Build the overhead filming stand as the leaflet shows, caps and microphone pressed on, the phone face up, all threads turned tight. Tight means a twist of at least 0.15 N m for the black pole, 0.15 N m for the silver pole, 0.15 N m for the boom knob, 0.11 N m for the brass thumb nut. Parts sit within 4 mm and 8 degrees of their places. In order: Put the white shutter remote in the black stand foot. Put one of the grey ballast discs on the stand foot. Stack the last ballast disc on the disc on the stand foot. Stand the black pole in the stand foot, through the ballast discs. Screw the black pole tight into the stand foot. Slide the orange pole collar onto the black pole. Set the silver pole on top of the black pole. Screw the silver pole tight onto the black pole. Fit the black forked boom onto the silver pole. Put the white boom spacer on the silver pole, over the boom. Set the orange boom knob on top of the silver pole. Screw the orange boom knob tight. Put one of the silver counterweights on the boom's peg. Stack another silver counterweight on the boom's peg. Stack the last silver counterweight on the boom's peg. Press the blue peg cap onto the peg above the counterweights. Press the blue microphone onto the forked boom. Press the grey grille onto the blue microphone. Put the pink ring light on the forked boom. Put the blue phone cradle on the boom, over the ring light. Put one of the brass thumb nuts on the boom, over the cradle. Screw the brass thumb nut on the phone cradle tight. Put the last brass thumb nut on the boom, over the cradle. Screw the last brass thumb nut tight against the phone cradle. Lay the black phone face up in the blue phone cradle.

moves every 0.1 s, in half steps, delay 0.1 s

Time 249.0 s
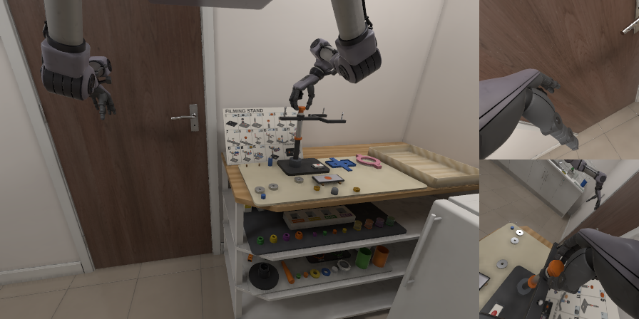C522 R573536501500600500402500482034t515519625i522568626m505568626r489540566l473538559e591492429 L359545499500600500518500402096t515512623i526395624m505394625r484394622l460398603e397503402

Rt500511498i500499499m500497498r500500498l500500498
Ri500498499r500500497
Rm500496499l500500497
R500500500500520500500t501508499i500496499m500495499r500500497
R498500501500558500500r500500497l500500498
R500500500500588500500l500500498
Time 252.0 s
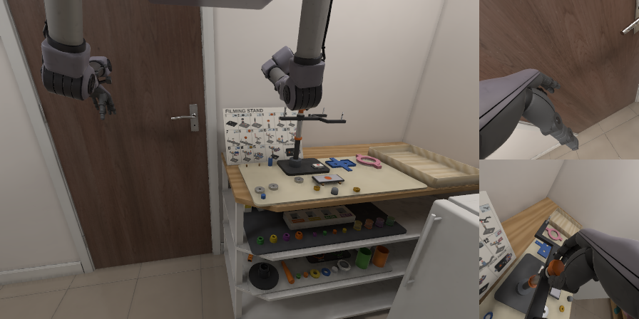C522 R573536502500600500598500518031t515522624i522568625m505568625r488542556l472540551e549513419 L359545499500600500518500402096t515512623i526395624m505394625r484394622l460398603e397503402

R499500498498462501500i500501500m500501500
R499502498500426500500
R499502498500402500500t500499500i500501500m500501500
R498500501500394500500t500498500i500501500m500501500
R498498501501388502500t500496500i500503500m500504500
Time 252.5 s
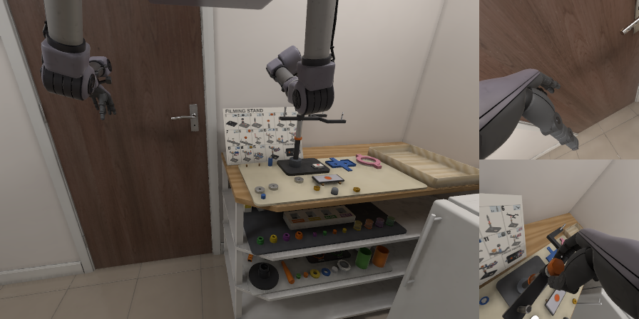C522 R573537502500600499574501567035t515521624i523571625m505570626r488542556l472540551e561514406 L359545499500600500518500402096t515512623i526395624m505394625r484394622l460398603e397503402

R499498498501388502500
R499498498501386502500t500499500i500503500r500500501l500500501
R499498498500390503500m500502500r500499505l500499504
R499498498500390503500r500498506
R502500499500390503500r500498507l500499505
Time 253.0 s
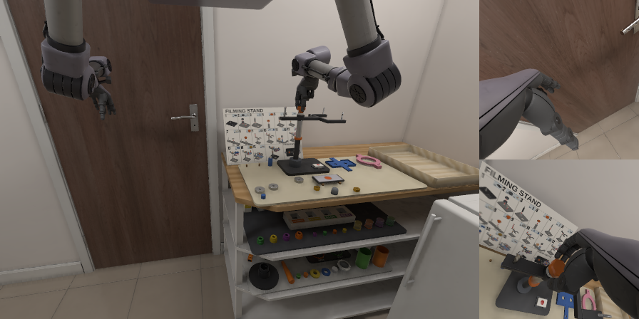C522 R572537501501600499491501600041t515518624i523574625m505574626r488542557l472540552e591503399 L359545499500600500518500402096t515512623i526395624m505394625r484394622l460398603e397503402

R503498500500388503500r500499505l500499504
R503496500500390503500r500500504l500499504
R503498500498388504500
R503498500498392504500
R500496500500394503500
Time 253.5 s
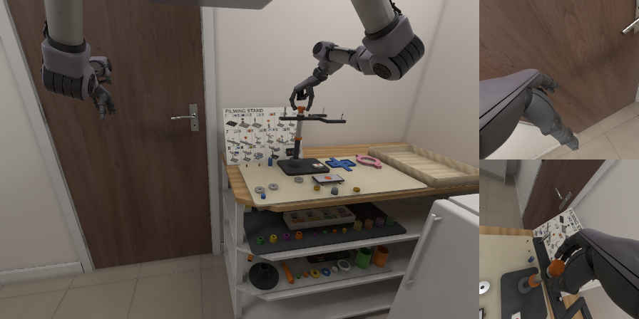C522 R573537501501600500407501537041t515518624i523574625m505575626r489540566l473538559e601490416 L359545499500600500518500402096t515512623i526395624m505394625r484394622l460398603e397503402

R500496500498404501500
R500498500497442500500
hold
hold
hold
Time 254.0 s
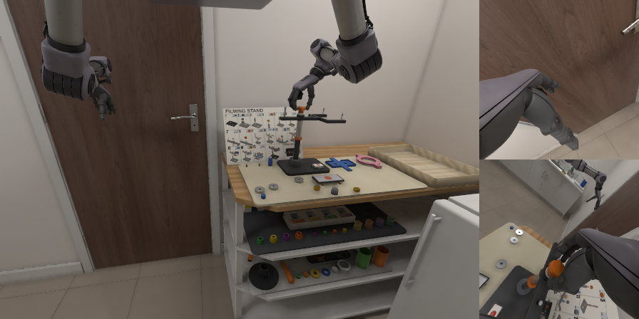C522 R573536501500600501402500482041t515518624i523574625m505575626r489540566l473538559e591492429 L359545499500600500518500402096t515512623i526395624m505394625r484394622l460398603e397503402

hold
hold
hold
R501500502
hold
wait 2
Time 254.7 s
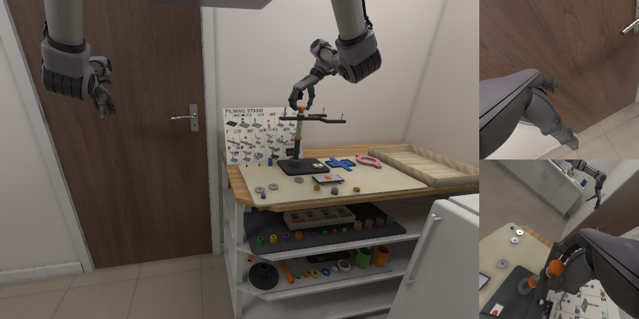C522 R573537501500600500402500483041t515518624i523574625m505575626r489540566l473538559e591492429 L359545499500600500518500402096t515512623i526395624m505394625r484394622l460398603e397503402

Rt500504500i500496500m500496500
Rt500505500i500495500m500494500
Rt500505500i500495500
Rt500499500i500495500m500494500
Rt500499500i500497500m500494500
Rt500503499i500499499m500498499
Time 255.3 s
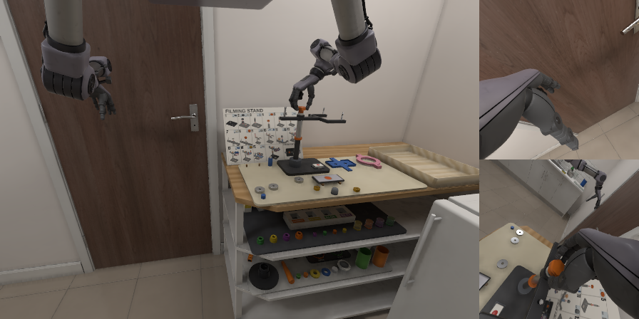C522 R573536501500600500402500483034t515520625i522569626m505568626r489540566l473538559e591492429 L359545499500600500518500402096t515512623i526395624m505394625r484394622l460398603e397503402

Rt501510498i500498499m500498498r500500499l500500499
Rt501513498i500496499m500497498r500500497l500500497
R500500500500520500500t501509499i500496500
R500500500500558500500r500500497
R500500500500588500500i500496499r500500497l500500498
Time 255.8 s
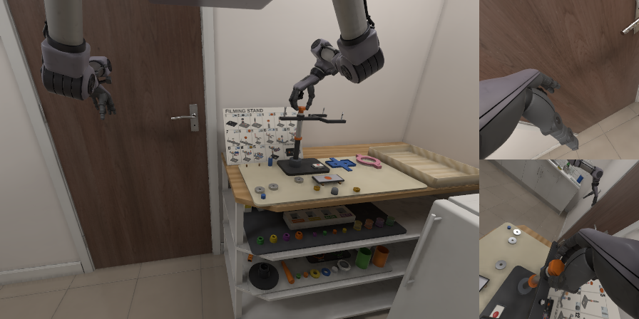C522 R573537501501600500400501502032t515522624i522569626m505569625r489540563l473538556e595492424 L359545499500600500518500402096t515512623i526395624m505394625r484394622l460398603e397503402

R500500500500602500500t501509498m500495498l500500498
R500502500501610502500t501510498i500495498r500500497l500500498
R498502501503614500500t501511498i500494499m500494498r500501497l500501498
R498500501503612500500l500501498
R498500501503612500500r500501498l500501498
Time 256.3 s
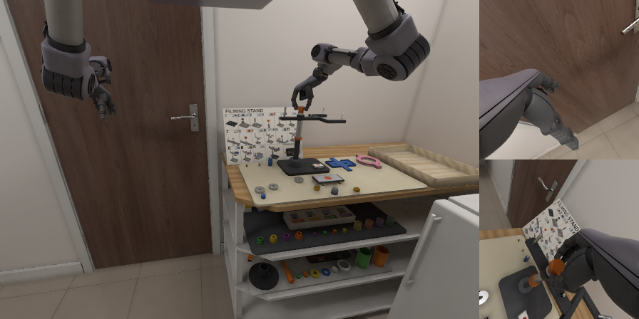C522 R573537501500600499445501584031t515523624i522569625m505569625r488541558l473539553e604491403 L359545499500600500518500402096t515512623i526395624m505394625r484394622l460398603e397503402

R500500503502612499500r500501498l500501498
R500500503502614499500
R501500502502614499500
R501500502500614497500
R501500502497614497500
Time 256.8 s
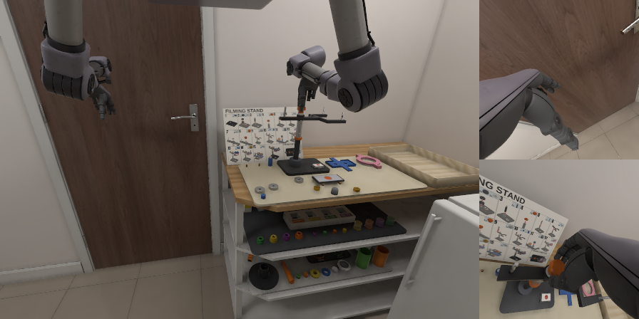C522 R573537502499600500533500594031t514522624i522569625m505569625r488542556l472540551e581508399 L359545499500600500518500402096t515512623i526395624m505394625r484394622l460398603e397503402

R501500502497614497500
R502500499500610497500
R502500499500604497500
R500500500497580497500
R500500500497540497500
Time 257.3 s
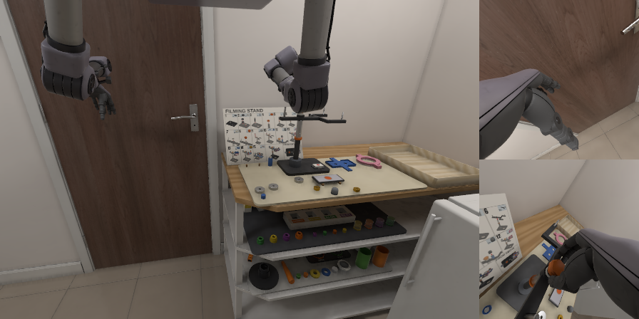C522 R573537502500600501598500522031t514522624i522569625m505569625r488542556l472540551e549513418 L359545499500600500518500402096t515512623i526395624m505394625r484394622l460398603e397503402

hold
hold
hold
Rt501506499i500497499m500497499
R500500500498492501500t499500500i500499500m500499500
R500500500498460501500t500499500i500501500m500501500
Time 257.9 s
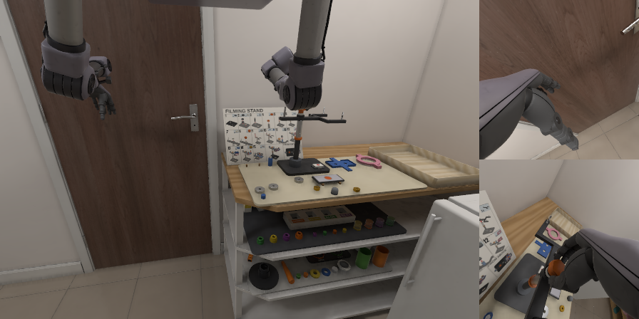C522 R573537502500600500598500518032t514522624i522569625m505569625r488542556l472540551e549513419 L359545499500600500518500402096t515512623i526395624m505394625r484394622l460398603e397503402

R499500498500426500500i500501500m500501500
R499500498500404500500t500499500i500501500m500501500
R500500500501392502500i500501500m500502500
R500498500501388502500t500496500i500504500m500504500
R499498498501386502500
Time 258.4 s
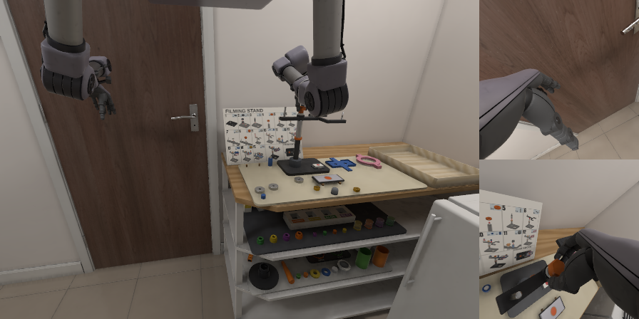C522 R573537502500600499551501586037t514519625i523571626m505572625r488542556l472540551e568513403 L359545499500600500518500402096t515512623i526395624m505394625r484394622l460398603e397503402

R497498500501386502500t500498500r500499503l500499503
R499498498501388502500t501500500r500499505l500499504
R499498498500386503500t501501500r500499505l500499505
R499498498500388503500r500499506l500499505
R500498500500390503500t500501500r500499505l500499504
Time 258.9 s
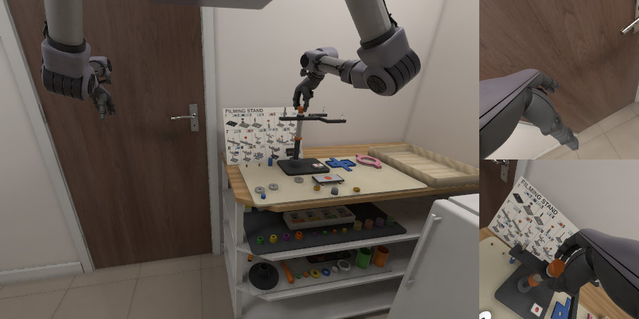C522 R573537501502600499453501588041t515518624i523574626m505574626r489541562l473538556e601494401 L359545499500600500518500402096t515512623i526395624m505394625r484394622l460398603e397503402

R503498500500388503500
R503498500498386504500
R500496500498390504500l500500501
R497496500500394503500
R500498500498406501500
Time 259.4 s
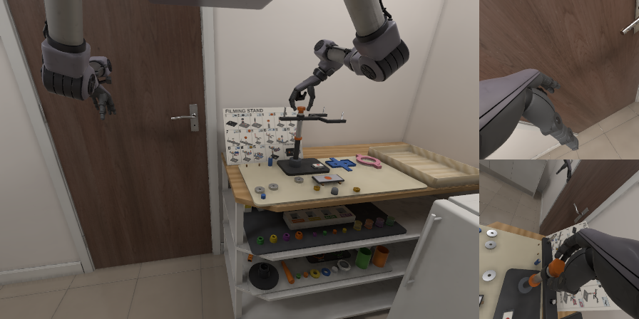C522 R573537501500600501400500509041t515519624i523574626m505574626r489540566l473538559e597491421 L359545499500600500518500402096t515512623i526395624m505394625r484394622l460398603e397503402

R500498500498442501500
R498498501498476501500
R502500499
hold
Rt500502500i500498500m500498500
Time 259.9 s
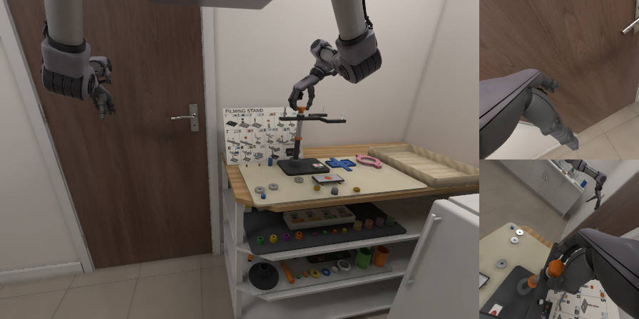C522 R573537501500600501402500482041t515519624i523574626m505574626r489540566l473538560e591492429 L359545499500600500518500402096t515512623i526395624m505394625r484394622l460398603e397503402

Rt500505500i499494500m500494500
Rt500505500
Rt500501500i499494500m500494500
Rt500499500i499494500m500497500
Rt500504499i500498499m500498499
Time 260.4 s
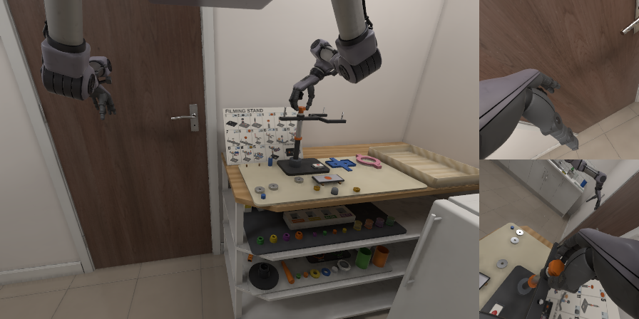C522 R573537501500600500402500482033t515520625i522569626m505569626r489540566l473538560e591492429 L359545499500600500518500402096t515512623i526395624m505394625r484394622l460398603e397503402

R500500500t501510498i500497499m500497498r500500498l500500498
Rt501515497i500496498m500495498r500500497
R500500500500506500500l500500497
R500500500499538498500i500494499r500500497
R500500500499576498500r500500497l500500498
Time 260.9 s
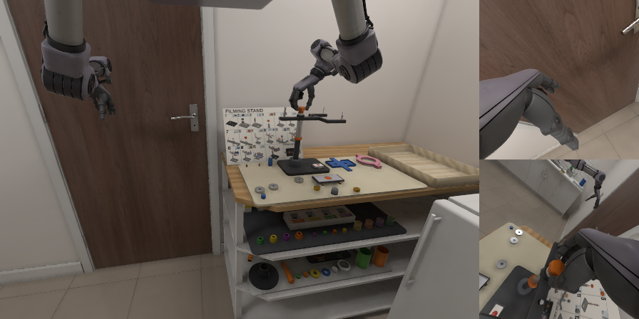C522 R573537501500600500400500493031t515522624i522568625m505569625r489540562l473538557e593492426 L359545499500600500518500402096t515512623i526395624m505394625r484394622l460398603e397503402

R498500501500600500500t501512498l500500498
R498500501501608502500m500494498r500500497l500500498
R501500502503612500500
R500500503503612500500t502512498r500501497l500501498
R500500503503612500500
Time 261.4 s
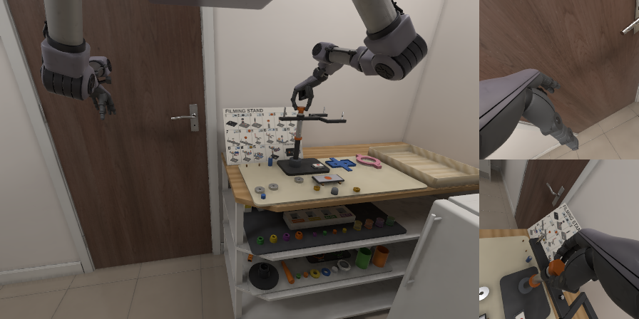C522 R573537501500600499437501577031t514523624i522568626m505569625r489540558l473538554e604490404 L359545499500600500518500402096t515512623i526395624m505394625r484394622l460398603e397503402

R500500503502614499500
R501500502502612499500r500501499l500501498
R501500502502614499500
R501500502500612497500
R501500502499614498500r500502499l500501499
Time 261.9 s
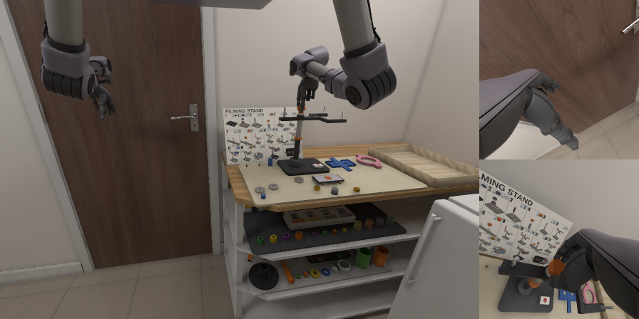C522 R573537502499600500533500594031t515522624i522568626m505569625r488542556l472539552e576510400 L359545499500600500518500402096t515512623i526395624m505394625r484394622l460398603e397503402

R503500500499612498500
R503500500497610497500
R500500500497606497500
R500500500497594497500
R500500497499556498500
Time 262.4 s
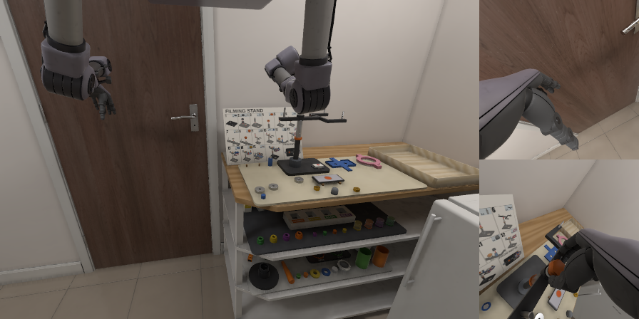C522 R573537502500600501596500527031t515522624i522568626m505569625r488543556l472540551e550513417 L359545499500600500518500402096t515512623i526395624m505394625r484394622l460398603e397503402

R499500498499522498500
hold
hold
R502500499t501509499i500495499m500495499
R502500499498492501500t500503500i500498500m500498500
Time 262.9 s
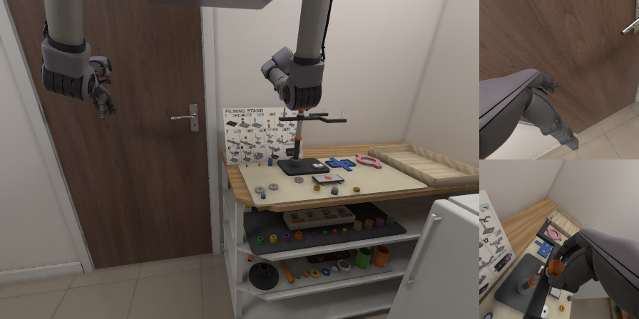C522 R573537502500600500598500517031t515522625i522568626m505569625r488543556l472540551e549513419 L359545499500600500518500402096t515512623i526395624m505394625r484394622l460398603e397503402

R499500498498460501500t500499500i500501500m500501500
R499500498500426500500
R499502498500402500500i500501500m500501500
R500500500501394502500t500499500m500501500
R498498501501390502500t500497500i500502500m500504500
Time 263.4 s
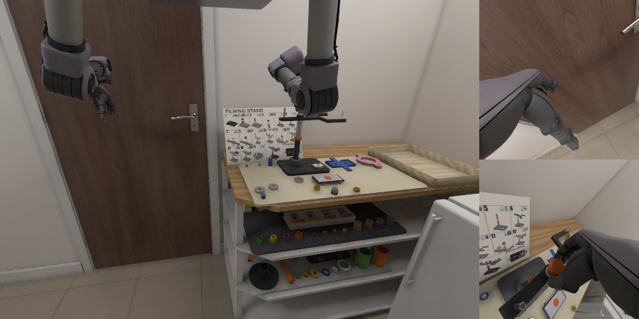C522 R573537502500600499567501574035t515521625i523570626m505571626r488543556l472540551e562514406 L359545499500600500518500402096t515512623i526395624m505394625r484394622l460398603e397503402

R497498500501388502500t500495500i500504500m500505500
R499500498501386502500t500496500m500504500
R499498498501388502500t500499500i500503500r500498504l500498504
R499498498500388503500t500501500r500499505l500499504
R499498498500388503500t500502500r500499505l500499504
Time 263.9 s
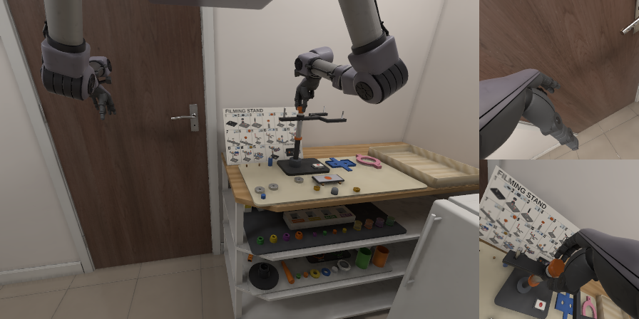C522 R573537501502600499472501596043t515517625i523575626m505575626r488542559l473539554e597498399 L359545499500600500518500402096t515512623i526395624m505394625r484394622l460398603e397503402

R502498499500388503500r500499505l500499505
R503496500500390503500r500499505
R501496502498390504500r500499504
R500496500498390504500r500499503l500500502
R497498500500392503500
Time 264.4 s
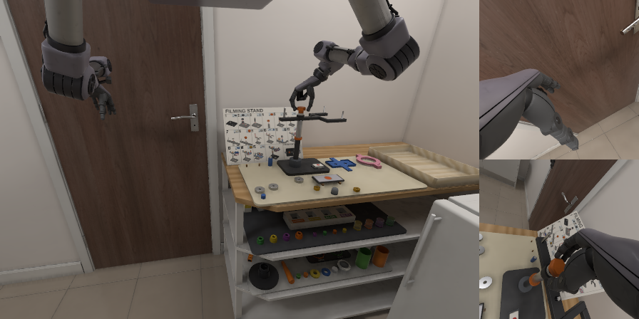C522 R573537501501600500407501536042t515518625i523575626m505575626r489541565l473538559e603490412 L359545499500600500518500402096t515512623i526395624m505394625r484394622l460398603e397503402

R497498500500408503500
R497498500498442501500
hold
R502500499497496500500
hold
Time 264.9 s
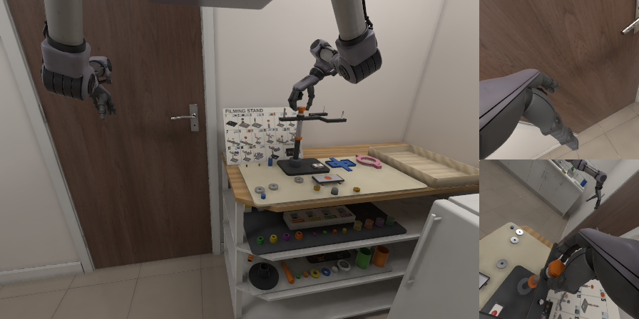C522 R573537501500600500402500483042t515518625i523575626m505575626r489540566l473538560e591492429 L359545499500600500518500402096t515512623i526395624m505394625r484394622l460398603e397503402

hold
Rt500503500i500496500m500497500
Rt500506500i499493500m500494500
Ri499492500
Rt500501499i499492499m500494499
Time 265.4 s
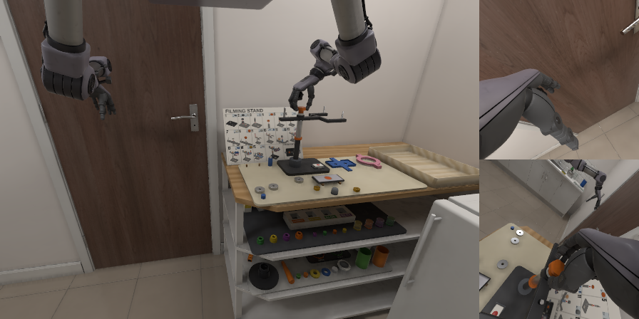C522 R573537501500600500402500483033t515521625i522569626m505571626r489540566l473538560e591492429 L359545499500600500518500402096t515512623i526395624m505394625r484394622l460398603e397503402

Rt500500499i499492499m500494499
Rt500505499i500496499m500498499
Rt501511498i500496499m500498499r500500498l500500498
R501498502t501516497i500495498m500497498r500500497
R501498502500506500500i500494498m500495498l500500497
